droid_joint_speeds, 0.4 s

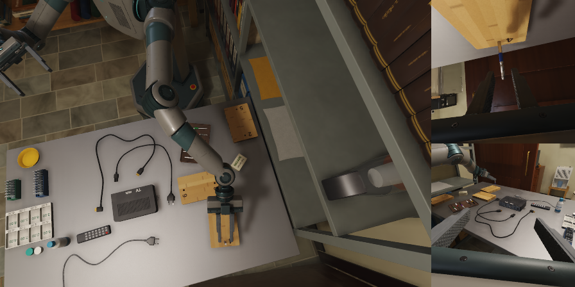R joints 46 29 -19 122 -92 69 -3, 571 -34 269, 25 94 -23, 95 -28 -13, 128. L joints 101 30 121 57 -48 -42 -94, 711 899 103, 74 45 -50, -52 85 0, 34. Torso joints 593. Base. Camera 652 824 1053, -25 -14 -96, -49 87 0

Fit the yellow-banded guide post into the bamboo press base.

[0.01, 0.00, 0.00, 0.00, 0.00, 0.00, 0.01, 0.00, 0.36, -0.17, -0.15, 0.32, -0.78, -0.01, 0.89, 0.74, -0.004, 0.000, 0.000, 0.000]
